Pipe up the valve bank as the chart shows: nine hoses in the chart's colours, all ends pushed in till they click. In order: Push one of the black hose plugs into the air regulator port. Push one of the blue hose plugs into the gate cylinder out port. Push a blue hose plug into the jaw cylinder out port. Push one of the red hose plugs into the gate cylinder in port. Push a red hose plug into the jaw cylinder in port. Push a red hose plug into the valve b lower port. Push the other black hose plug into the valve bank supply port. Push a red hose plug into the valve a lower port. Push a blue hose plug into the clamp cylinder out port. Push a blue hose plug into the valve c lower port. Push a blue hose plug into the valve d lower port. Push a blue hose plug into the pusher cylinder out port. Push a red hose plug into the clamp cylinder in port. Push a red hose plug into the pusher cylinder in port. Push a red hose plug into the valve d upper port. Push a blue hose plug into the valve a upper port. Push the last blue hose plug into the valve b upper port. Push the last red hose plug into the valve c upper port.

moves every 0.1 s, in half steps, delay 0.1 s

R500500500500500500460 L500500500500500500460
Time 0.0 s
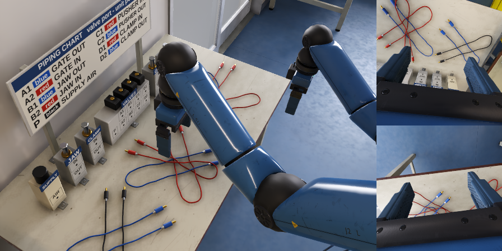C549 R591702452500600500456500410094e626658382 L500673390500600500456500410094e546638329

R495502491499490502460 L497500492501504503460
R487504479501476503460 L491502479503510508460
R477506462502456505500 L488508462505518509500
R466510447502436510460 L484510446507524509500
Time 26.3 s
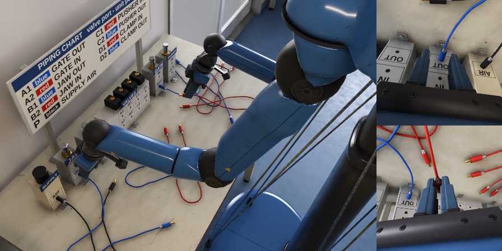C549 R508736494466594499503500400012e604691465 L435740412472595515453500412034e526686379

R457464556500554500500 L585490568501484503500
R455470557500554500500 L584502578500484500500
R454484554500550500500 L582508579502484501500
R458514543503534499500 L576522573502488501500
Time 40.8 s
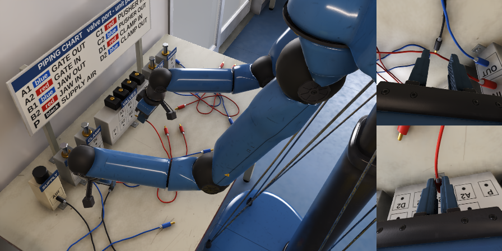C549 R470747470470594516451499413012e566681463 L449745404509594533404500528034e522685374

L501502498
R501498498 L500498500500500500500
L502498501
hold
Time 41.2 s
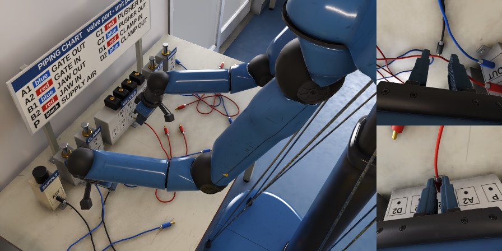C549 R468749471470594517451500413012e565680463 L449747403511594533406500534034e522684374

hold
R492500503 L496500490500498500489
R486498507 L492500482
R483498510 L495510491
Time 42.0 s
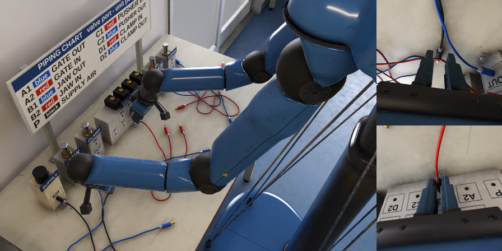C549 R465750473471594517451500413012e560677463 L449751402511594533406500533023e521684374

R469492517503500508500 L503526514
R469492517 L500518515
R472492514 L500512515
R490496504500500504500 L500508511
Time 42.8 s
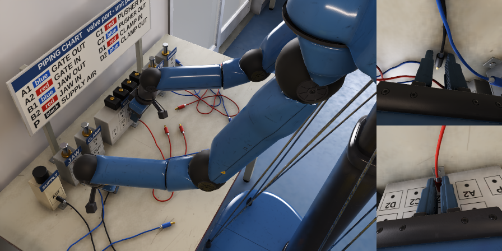C549 R463749474471594517451500413012e559676464 L450758406511594533406500533023e520684375

L500498500
hold
hold
hold
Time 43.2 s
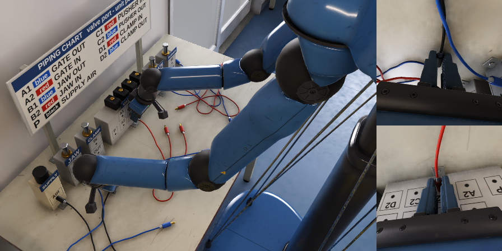C549 R463749474470594517451500413012e559676464 L450758406511594533405500533013e520684375

hold
hold
R500500500499500502522 L495492481
L489478465
R500500500500500500500 L490444472500496500500
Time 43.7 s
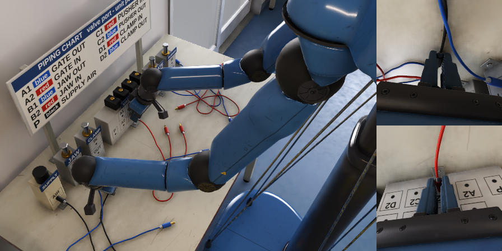C549 R463749474470594517451500413012e559677464 L449756403511594533406500533012e520684374

R503496499 L495416491500488500500
R510482496 L510428534498462499500
R521464491 L521456576498438499500
R540448497500490500500 L528476594500426500500
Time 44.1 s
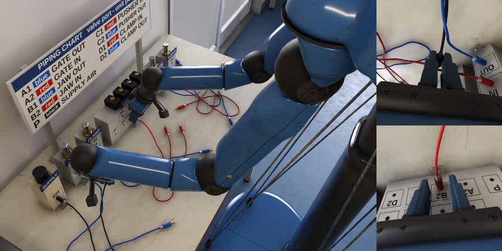C549 R465745473470594517451500413034e562679463 L450741409501594533400500505012e528687375

R559444505500478500500 L528486598503422499500
R574464526500462500500 L529490597502422501500
R580488546500448500500 L530490595502422501500
R583502556500440500500 L527490596502422501500
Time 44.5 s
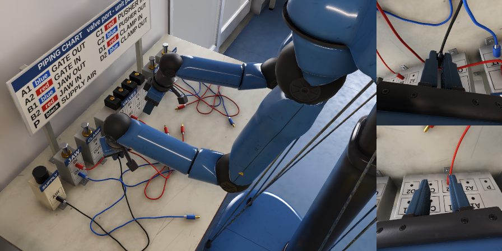C549 R478737477467594510472500404034e575685465 L455739427484594529411499454012e537689377

R585504557500440500500 L524496592503426499500
R585506557501442498500 L512522581503438499500
R583508556501444498500 L497548566502456501500
R576524551500456500500 L488552540502476501500
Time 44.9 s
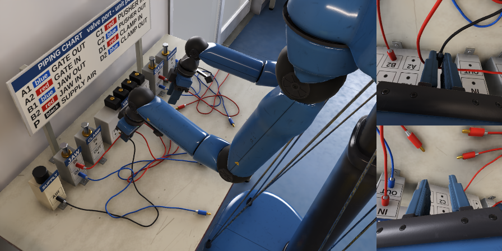C549 R497738489466594494517500401034e591689468 L459742446471594518445499416012e538688383

R566538545500470500500 L488542519
R547540533501484498500 L493524506501500498500
R528532520
R513518510 L498500499
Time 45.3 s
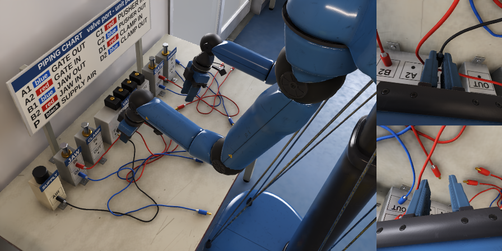C549 R510746498468594487536499407034e599690468 L457749450470594516451499413012e534687388

hold
R502500501
hold
L502500496500498500500
L509500489499484497500
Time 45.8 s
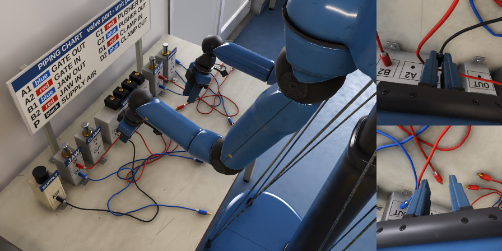C549 R511747499468594487536500407034e600690468 L456749450470594517451500413012e534686388

L521502476499468493500
L531502463498450490500
L537504453496434488500
L530504458497426486500
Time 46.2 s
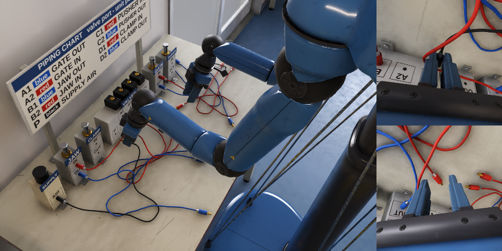C549 R511747499468594488536500407034e600690468 L461750445471595509473500404012e537687387

L519504471499422487500
L511504479501422487500
L510502482503424488500
L511488483503434493500
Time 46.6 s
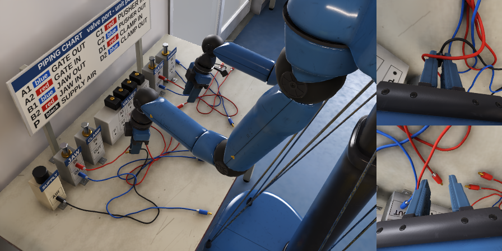C549 R511747499468594488536500407034e600690468 L466751438481598494531500405012e536687388

L512470486502448496500
L512452492499470502500
L510442496496492505500
L509450499496500505500
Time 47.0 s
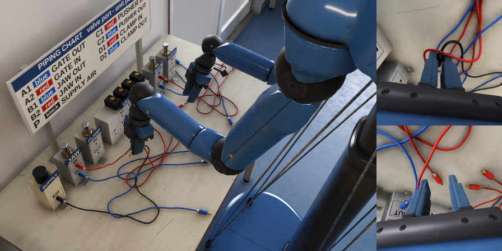C549 R511747499468594488536500407034e600690468 L468745435487598489565500424012e535687388

L506466500497500503500
L503484499
hold
hold
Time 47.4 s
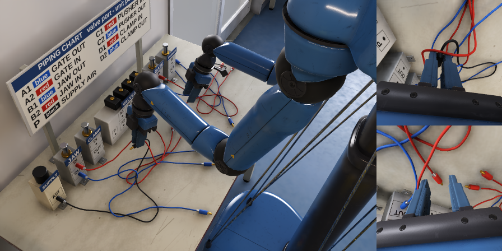C549 R511747499468594488536500407034e600690468 L470737435484598486565500424012e536687388

hold
L498496495491504511500
L492490488478508526500
L489484480467512543500
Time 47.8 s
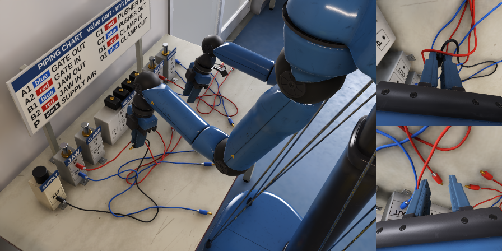C549 R511747499468594488536500407034e600690468 L469737434481597484564500423012e537687388

L486480477463518554500
L484478480468534552500
L486478486479550541500
L489482491491566522500
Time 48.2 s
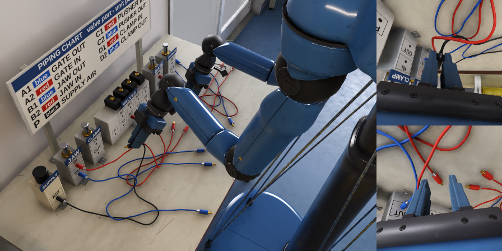C549 R511747499468594487536500407034e600690468 L466733430445577468551500414012e545689384

L493488497498576506500
L496492500501580498500
L497492501502578496500
L499490502501572498500
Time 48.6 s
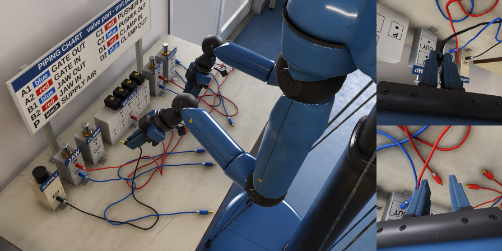C549 R511747499468594488536500407034e600690468 L464730429430571501497499400012e557691367

L502490501500566500500
L502492501500556500500
L502494501500542500500
L502496501500526500500
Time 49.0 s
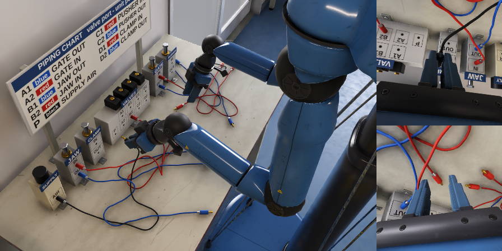C549 R511747499468594487536500407034e600690468 L465728429440572535450500414012e565690363

L500498500500512500500
hold
hold
hold
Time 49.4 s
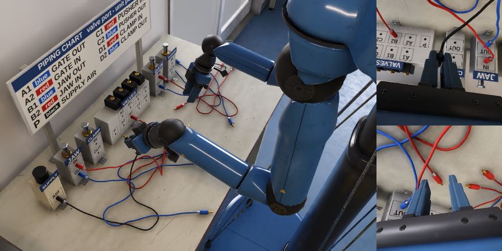C549 R511747499468594488536500407034e600690468 L465727429444572542439500420012e566690363

L497510518493496491500
L492522540485492479500
L487536564475486466500
L483548577470484457500
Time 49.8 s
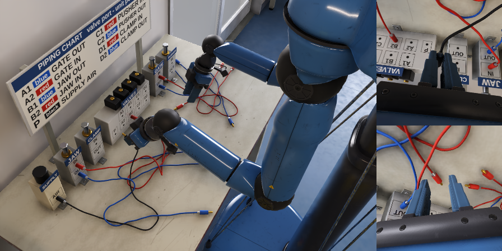C549 R511747498468594488536500407034e600690468 L463731435451580534443500418012e559691367

L477560571476486464500
L474570552487490475500
L479562530495496487500
L486542514
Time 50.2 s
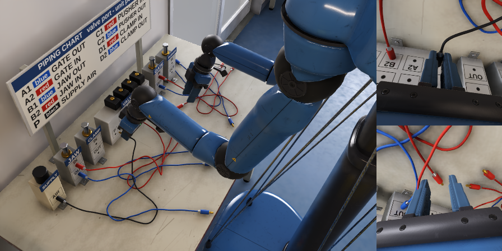C549 R511747499469594487536499407034e600690468 L457747450470594516451500413012e535687388

L493522501
hold
hold
hold
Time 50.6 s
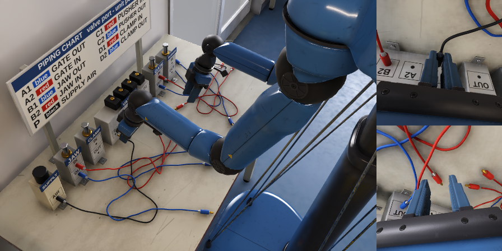C549 R511747499468594488536500407034e600690468 L456749450470594517451500413012e534686388

hold
hold
R494506500502490501492 L492498503
R487512501502480501500 L486498507
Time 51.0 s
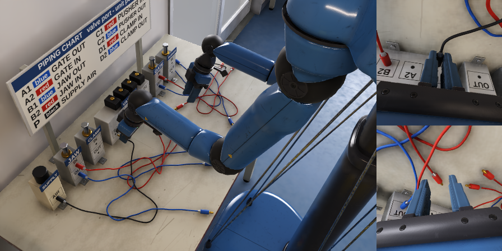C549 R510747499469594487539500408034e599690468 L456749450470594517451500413012e533686389

R482516501500474500500 L483500510
R480520502498472499500 L480500511
R480522500499474502500 L480498511501500503500
R483524499500478500500 L478496512502500505500
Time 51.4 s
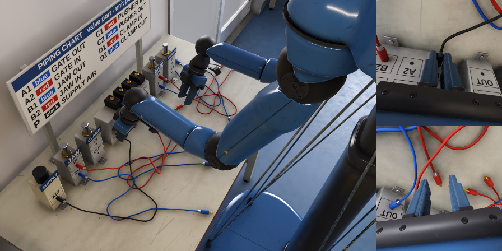C549 R507751499471594481554500416034e594690471 L453749452471594516451500413012e531685391

R487526499500486500500 L474494515504500506500
R489526500500492500500 L469492517
R494522500
R494514500 L477492514
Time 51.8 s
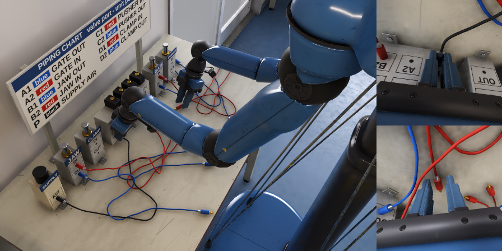C549 R505756498473594478563500422026e589688474 L451749453471594516451500413013e529684392

R496508500 L491496507502500505500
R497504501 L499498502501500503500
L500498500
R500500500500500500481
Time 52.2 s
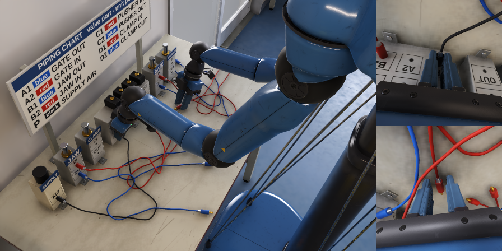C549 R504758498473594478562500422026e589688474 L451749453471594516451500413012e529684392

hold
hold
hold
hold
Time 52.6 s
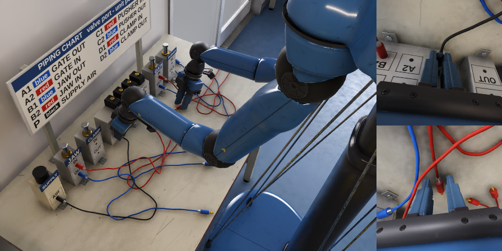C549 R504758498473594479562500422022e589688474 L451749453470594516451500413012e529684392

hold
hold
hold
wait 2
R500478500 L500498500500500500522
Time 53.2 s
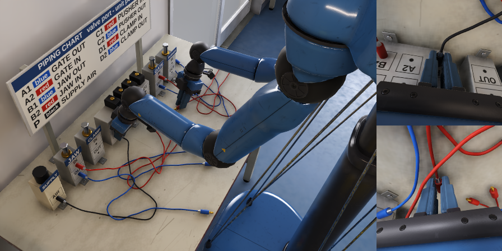C549 R504758498473594479562500422012e589688474 L451749453470594516451500413012e529684392

R498454499500502500500
R491432490500508500500
R480422476500518500500 L502496501
R456442454500538500500 L511480494
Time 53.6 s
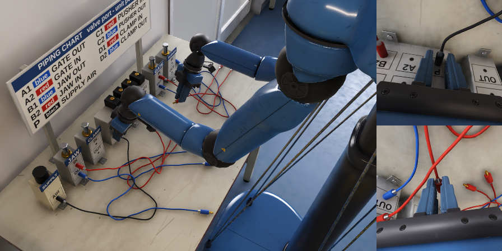C549 R502746497472594480558500419012e590689473 L451749453470594516451500413031e529684392

R437470433498556499500 L522460483500504500500
R430484423500562500500 L534440466500522500500
R430488423500564500500 L542432450499542497500
R430490423499566502500 L542448442497562497500
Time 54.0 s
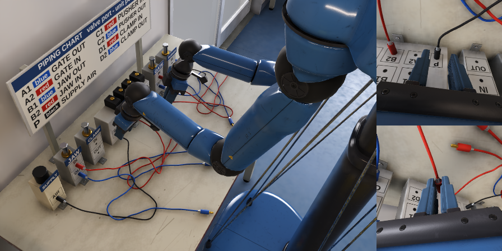C549 R489740482467594494520500402012e587688469 L457739448472594520441500419034e534687387

R432490424499564502500 L535468437497576497500
R431492426499564502500 L531478435495584496500
R431498430497562501500 L530480432494586498500
R436524450498550499500 L530480432496582498500
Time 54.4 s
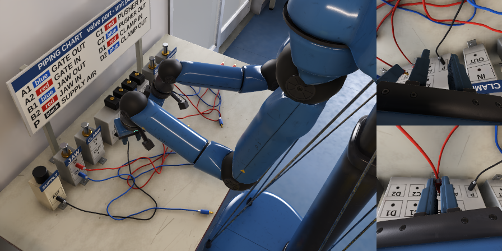C549 R473738465467594510471500404012e575685463 L465731434489595529406499465034e540689379

R446550473500534500500 L528480438496576498500
R464552492499518502500 L522484453496560498500
R481540505 L516488468496540498500
R492520508 L509494484498520499500
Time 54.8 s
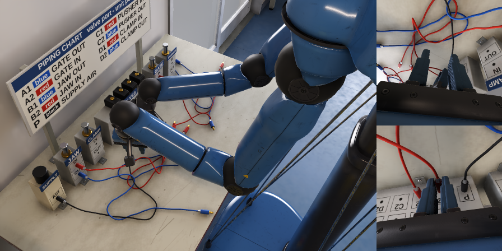C549 R463749460470594517451500413012e558675458 L471727421505596528402500518034e540690376

hold
R502500501
hold
hold
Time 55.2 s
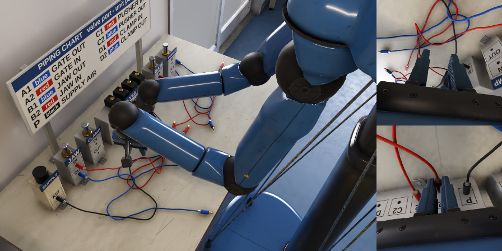C549 R462749461470594517451500413012e557675458 L471727420506596528402500520034e540689376

hold
R494500504
R488500508
R483500510
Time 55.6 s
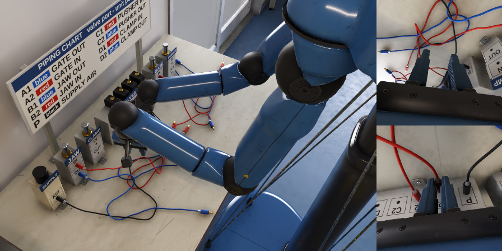C549 R461749461470594517451500413012e557675459 L471727420506596528402500520034e540689376

R480500511
R480498511501500503500
R478496512502500505500
R475494513
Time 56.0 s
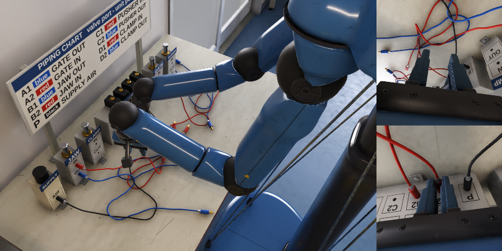C549 R459750463470594517451500413012e552671459 L471726420506596528402500520034e540689376

R472494516502500505500
R472494514 L497502501
R480492511
R489494506502500505500
